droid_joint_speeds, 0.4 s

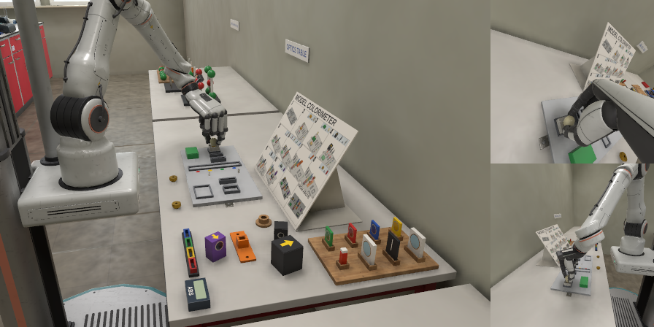R joints -55 25 111 -63 71 108, 459 330 60, 0 0 -100, 71 -70 0, 9, tips 21 44 177, 24 87 178, 9 63 99, -14 59 88, -31 58 79. Torso joints 471. Base. Camera 248 -1117 592, 21 89 -40, 97 -23 -1

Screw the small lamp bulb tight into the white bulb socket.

[0.00, 0.00, 0.00, 0.00, 0.00, 0.00, 0.88, -0.012, -0.033, 0.004, 0.007, 0.033, 0.005, 0.000, 0.000, 0.000, 0.000, 0.000, 0.000, 0.000, 0.000, 0.000, 0.000, 0.000, 0.000, 0.000]
